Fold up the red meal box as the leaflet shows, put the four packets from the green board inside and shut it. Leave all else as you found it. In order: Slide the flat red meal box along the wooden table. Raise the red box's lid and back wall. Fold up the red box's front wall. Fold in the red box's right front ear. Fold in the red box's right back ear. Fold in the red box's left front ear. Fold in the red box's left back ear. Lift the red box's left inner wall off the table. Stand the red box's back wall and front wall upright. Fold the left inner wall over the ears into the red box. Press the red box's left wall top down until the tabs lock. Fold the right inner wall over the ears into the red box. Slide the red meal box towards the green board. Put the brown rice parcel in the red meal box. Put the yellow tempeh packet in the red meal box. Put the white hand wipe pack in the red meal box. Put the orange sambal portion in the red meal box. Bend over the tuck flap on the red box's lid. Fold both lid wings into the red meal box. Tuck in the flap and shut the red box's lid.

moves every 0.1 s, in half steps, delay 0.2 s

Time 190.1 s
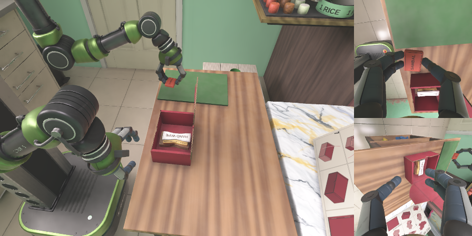C549 R468618325524580555498444583050t500466645i512533647m488533646e377602310 L492635421499600504593502464034t500526646i512474646m488475647e393602421

L504490417507580495500
L508494419505580491500
R502500501502500501500 L510496420503580490500
R515504506512506504500 L509498421502580487500
R535508511523512507500 L509498421501580485500
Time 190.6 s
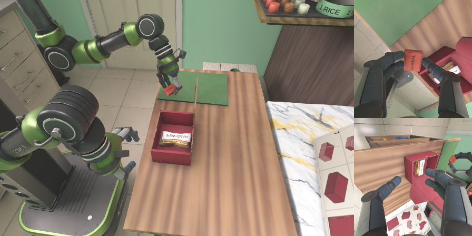C549 R468618325524580555498444583050t500466645i512533647m488533646e377602310 L493632404507599510559504419034t500526646i512474646m488475647e396602419

R555512515536520514500 L509498421497578483500
R571512516545526518500 L511498418496576482500
R577508512550532521500 L513502401496560487500
R579502509552534522500 L516506382497542489500
R576494501551534524500 L514518381
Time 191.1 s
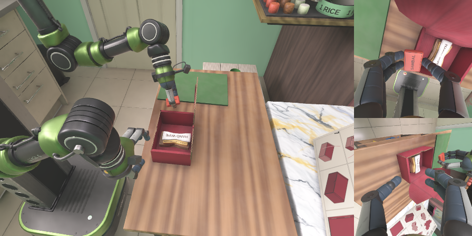C549 R476620327524571566510431572050t500466645i512533647m488533646e385601309 L495632388521598503506501400034t500526646i512474646m488475647e400601417

R573488494551534524500 L509530399
R570482486550534526500 L504546435498504499500
R568478481551534528500 L500554469
R566472476550534530500 L498560490
R565468470548532529500 L498562499
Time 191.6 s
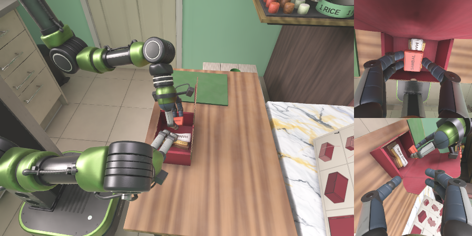C549 R491619328531551580534415541050t500466645i512533647m488533646e398597305 L498635367526597497488501401034t500526646i512474646m488475647e405599412

R556470470543528526500 L497558501
R544474471534524522500 L497548501
R527482482522514514500 L497532501
R512488490
R503494499504502502500
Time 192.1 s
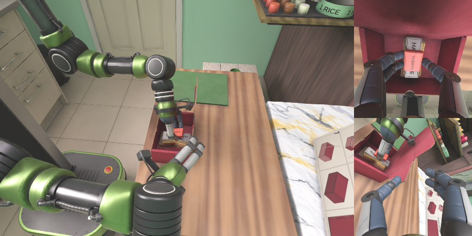C549 R506613322543528586558418498050t500466645i512533647m488533646e409591298 L498649365526597496487500401034t500526646i512474646m488475647e404600412

hold
hold
hold
hold
L499498502
hold
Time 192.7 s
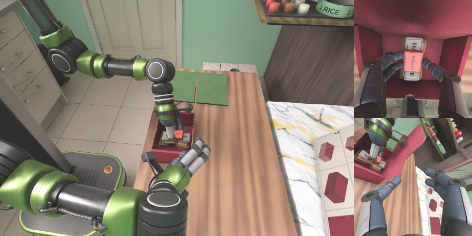C549 R508611321545526586560420492050t500466645i512533647m488533646e411590297 L498651365526597496487500401034t500526646i512474646m488475647e404600412

L498500504
hold
L499500502
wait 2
Lt500498499i500502499m500503499
Lt500501500i500501500m500501500
Lt500502500i500498500m500498500
